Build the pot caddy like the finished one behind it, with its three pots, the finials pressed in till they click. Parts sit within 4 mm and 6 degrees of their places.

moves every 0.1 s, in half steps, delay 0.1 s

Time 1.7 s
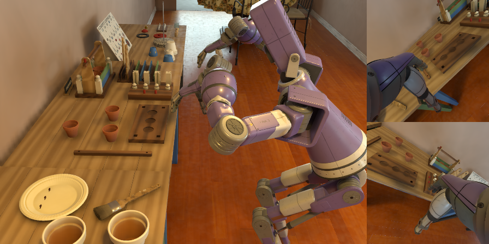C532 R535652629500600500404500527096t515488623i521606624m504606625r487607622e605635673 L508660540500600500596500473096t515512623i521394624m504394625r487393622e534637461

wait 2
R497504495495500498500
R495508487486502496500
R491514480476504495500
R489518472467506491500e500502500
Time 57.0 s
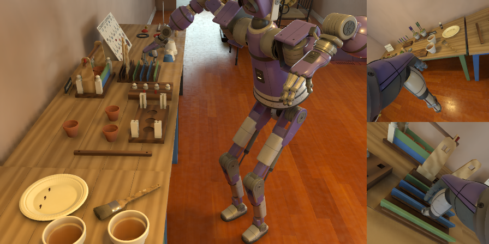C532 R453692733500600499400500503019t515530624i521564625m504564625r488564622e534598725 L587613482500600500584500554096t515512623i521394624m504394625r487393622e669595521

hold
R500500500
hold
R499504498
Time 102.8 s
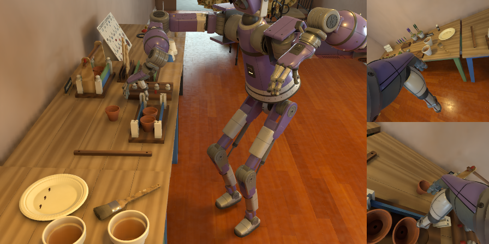C532 R451678601501600500403501524082t515499624i521595626m504598626r487599622e473612666 L583613500500600500583500555096t515512623i521394624m504394625r487393622e663596537

B469487500
B483493500
hold
hold
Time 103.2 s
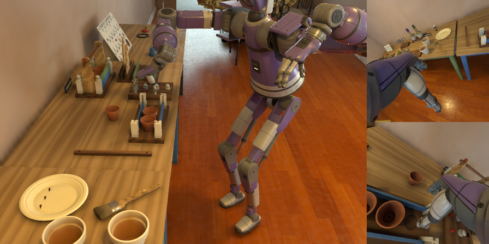C532 R458678612501600500403501524082t515499624i521595626m504598626r487599622e481612679 L590613510500600500583500555096t515512623i521394624m504394625r487393622e671596550

hold
hold
hold
hold
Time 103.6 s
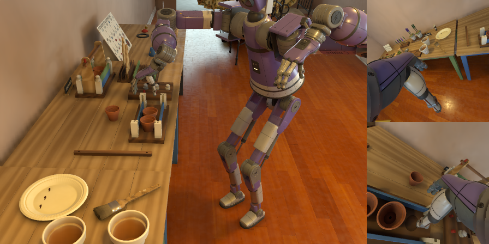C532 R457678611501600500403501524082t515499624i521595626m504598626r487599622e481612678 L589613509500600500583500555096t515512623i521394624m504394625r487393622e671596550

hold
hold
R480502497t500496500i500504500
R458504494
R431512488500498500500
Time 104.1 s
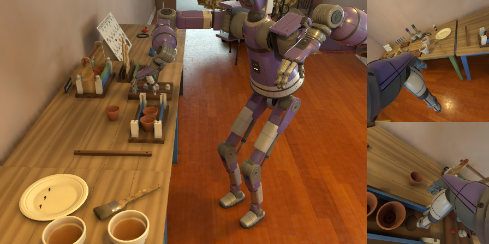C532 R456678611501600500403501524083t515498624i521595626m504598626r487599622e481612678 L589613509500600500583500555096t515512623i521394624m504394625r487393622e671596550

R413522485
R400528481e504516466
R398530478499498503500e505518449
R401530476
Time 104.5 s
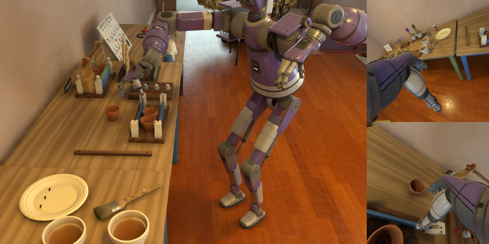C532 R440682608501600501403501523088t515495624i521599625m504598626r487599622e482615673 L589613509500600500583500555096t515512623i521394624m504394625r487393622e671596550

R414528475499498503500
R436524481
R458518487
R481510495
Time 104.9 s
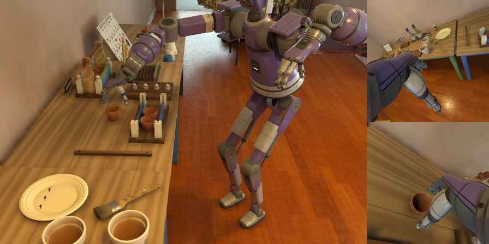C532 R422687603501600501402501522088t515495624i521599625m504598626r487599622e484620661 L589613509500600500583500555096t515512623i521394624m504394625r487393622e671596550

R495504498
hold
hold
R499516498
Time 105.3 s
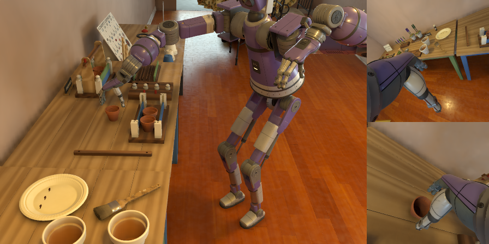C532 R420689603500600500402500522088t515495624i521599625m504598626r487599622e485622659 L589613509500600500583500555096t515512623i521394624m504394625r487393622e671596550

R499532498
R499540498
R499532498498500501500
R501518497
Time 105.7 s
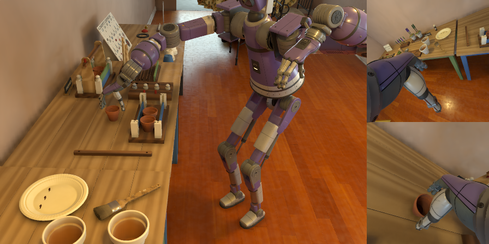C532 R420695602500600500402500522088t515495624i521599625m504598626r487599622e486625657 L589613509500600500583500555096t515512623i521394624m504394625r487393622e671596550

R500506500
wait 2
Rt502510500i500494501m500491500
Rt503521502i501490502m499491500
Rt501518502i503490501m498494501
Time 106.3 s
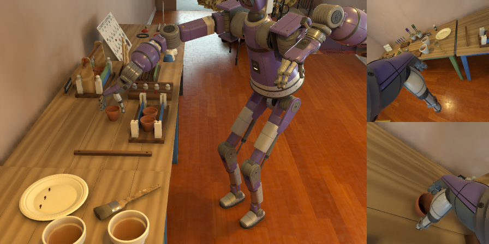C532 R420696602500600500402500522085t515497625i521598626m504597626r487599622e486626657 L589613509500600500583500555096t515512623i521394624m504394625r487393622e671596550

Rt501518501i503490501m499491499
Rt501518499i501490500m500491499
Rt501518499i500490500m500491499
Rt500518499m500491499
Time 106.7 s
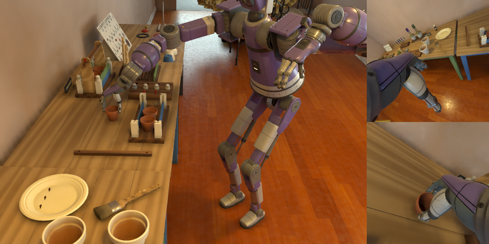C532 R420696602500600500402500522059t517514626i524587627m503589626r487599622e486626657 L589613509500600500583500555096t515512623i521394624m504394625r487393622e671596550

Ri500490500
hold
hold
R500486500
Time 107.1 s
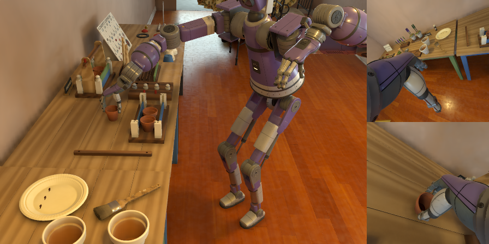C532 R420696602500600500402500522058t517514627i525586627m502588626r487599622e486626657 L589613509500600500583500555096t515512623i521394624m504394625r487393622e671596550

R500474500
R500468500
R502474499
R500482500
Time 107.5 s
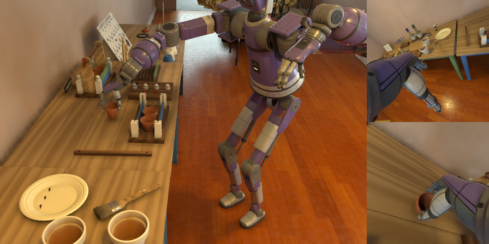C532 R420691602500600499402500522058t517514627i525586627m502588626r487599622e485624658 L589613509500600500583500555096t515512623i521394624m504394625r487393622e671596550

Re497490499
hold
hold
R512486505
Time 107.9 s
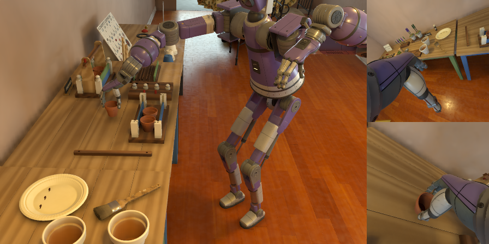C532 R420690602500600499402500522058t517514627i525586627m502588626r487599622e485622658 L589613509500600500583500555096t515512623i521394624m504394625r487393622e671596550

R527474508
R547462515500498500500
R567456517500496500500
R584454522499492498500e487462567
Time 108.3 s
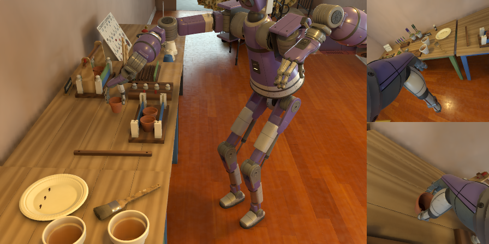C532 R427684604499600499402499521058t517514627i525586627m502588626r487599622e483619665 L589613509500600500583500555096t515512623i521394624m504394625r487393622e671596550

R593458523499490498500e493464568
R598470523501488497500e497474559
R603482520501488497500e499484547
R604506517500488496500e500498537
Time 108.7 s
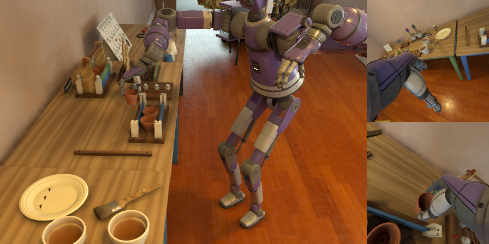C532 R446677608499600499401499514058t517514627i525586627m502588626r487599622e481612678 L589613509500600500583500555096t515512623i521394624m504394625r487393622e671596550

R597528514500488496500e500510525
R577548509501490497500e500520509
R553558504501492497500e500526500
R529552502
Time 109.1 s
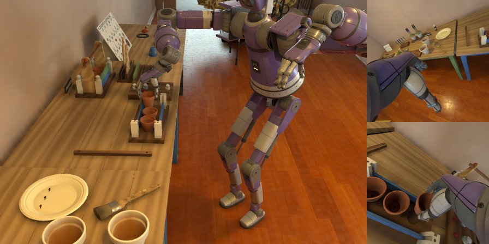C532 R463683611501600498400501506058t517514627i525586627m502588626r487599622e481613683 L589613509500600500583500555096t515512623i521394624m504394625r487393622e671596550

R512540500
R503520501
hold
R500500500
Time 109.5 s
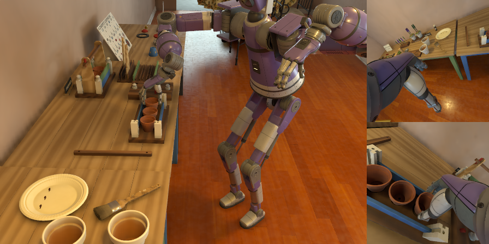C532 R466690611502600498400502505058t517514627i525586627m502588626r487599622e481618682 L589613509500600500583500555096t515512623i521394624m504394625r487393622e671596550

R500500500500498500500
hold
hold
R500504500
R500510500
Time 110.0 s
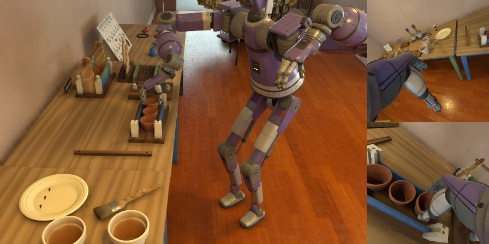C532 R466690611502600498400502504058t517514627i525586627m502588626r487599622e481618683 L589613509500600500583500555096t515512623i521394624m504394625r487393622e671596550

R500516500
R499516498498500501500
R500510500
hold
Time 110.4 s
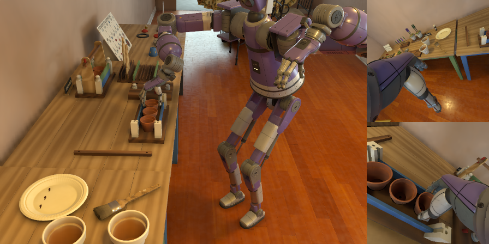C532 R466692611501600498400501504058t517514627i525586627m502588626r487599622e482619682 L589613509500600500583500555096t515512623i521394624m504394625r487393622e671596550

hold
hold
Rt498490498i500506500m500509500
Rt498491498i500508499
Ri500510499m500509500
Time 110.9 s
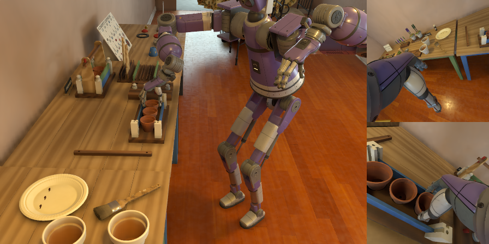C532 R466693611501600498400501504063t516512626i525588627m502591626r487599622e482620682 L589613509500600500583500555096t515512623i521394624m504394625r487393622e671596550

Rt498488498i499508499m500506500
Ri498503500m501501500
Rt499494499i497500499
Ri498501499m501498500
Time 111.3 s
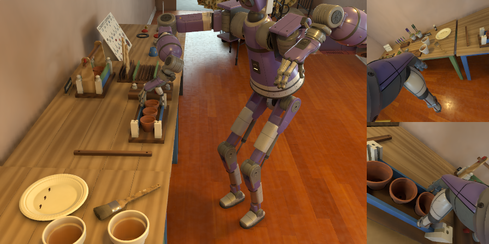C532 R466693611501600498400501504084t514499624i524597626m503599626r487599622e482620682 L589613509500600500583500555096t515512623i521394624m504394625r487393622e671596550

Ri498501499m501499500
Ri499499500
Rt501500500
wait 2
R500480500t500507501i500495500m500495500r500496500
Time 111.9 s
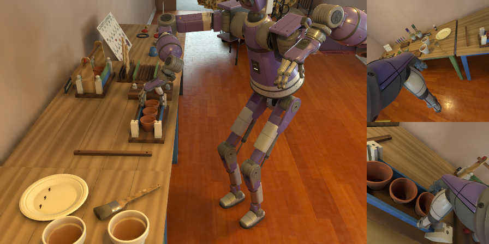C532 R466693611501600498400501504083t515499624i521596626m504597626r487599622e482620682 L589613509500600500583500555096t515512623i521394624m504394625r487393622e671596550

R499458503t500513501i500490500m500489500r500490500
R499444519t500513500i500489500m500489500r500489500e500466521
R501442538t500510500i500489500m500488500r500489500
R499452572t500508500i500489500m500488500r500489500
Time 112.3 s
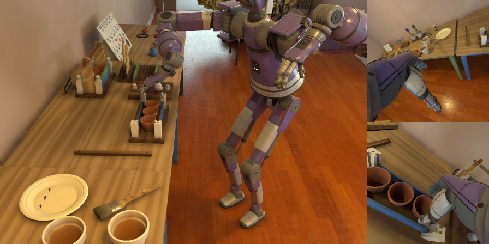C532 R466686612501600498400501504063t515509625i521587626m504588626r487590622e482616685 L589613509500600500583500555096t515512623i521394624m504394625r487393622e671596550

R499466599t500509500i500489500m500488500r500489500
R498482614502500499500t500509500i500488500m500487500r500488500
R498490618t500509500i500487500m500487500r500488500e541490617
R496496615t500510500i500494500m500494500r500488500
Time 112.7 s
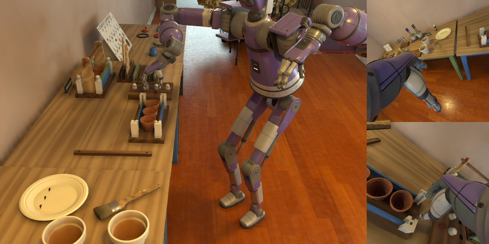C532 R466678631501600498400501504039t515519625i521573626m504574626r487577622e485612705 L589613509500600500583500555096t515512623i521394624m504394625r487393622e671596550

R495500618t500504500i500494500m500494500r500494499
R492504620503500501500t500505500r500495499
R490506621t500503499i500496499m500497499
R488506617t501509497i500494498m500497498
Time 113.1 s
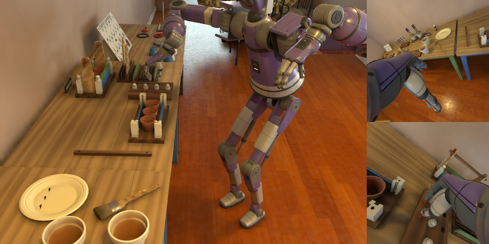C532 R465678655501600498400501504023t515527625i521565626m504565626r488566621e498613728 L589613509500600500583500555096t515512623i521394624m504394625r487393622e671596550

R487508615t500501500i500501500m500500499
R486510618i500502501
R486512618i500503501m500501501e604510561
R488514617t500499500e596510551
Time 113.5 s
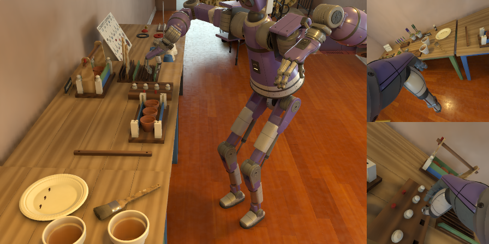C532 R462680679501600499400501504017t515531624i521563625m504563624r488564621e518615746 L589613509500600500583500555096t515512623i521394624m504394625r487393622e671596550

R491516618501500502500e591508538
R494518619e587502531
R499522616e577500523
R503524615e566496515
